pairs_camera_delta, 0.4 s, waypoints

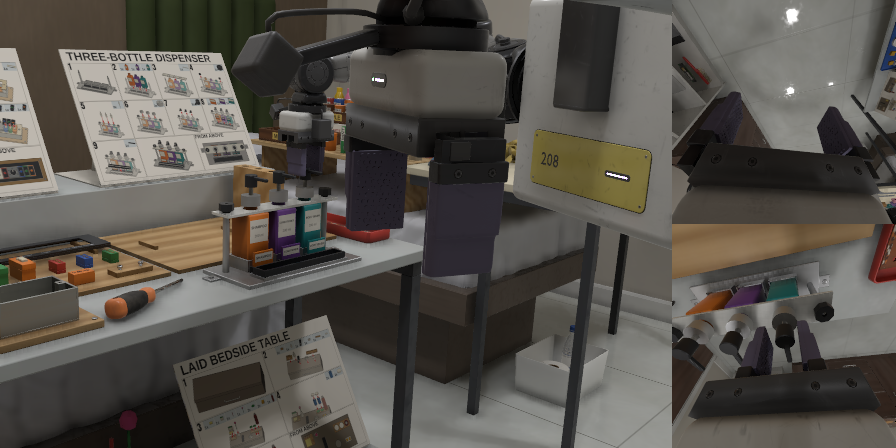R -57 -104 1426, -4 97 23, 67 -14 73, 33. L 45 3 457, -4 97 23, -38 -23 90, 94. Base. Camera 400, 4 -97 -23

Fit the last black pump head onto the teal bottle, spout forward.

R: position x=+18 y=-81 z=-10 rotation rx=+0.0 ry=+0.0 rz=+0.1 grip=+40 | L: position x=+0 y=+0 z=+0 | base forward=+0 left=+0 turn_left=+0.0
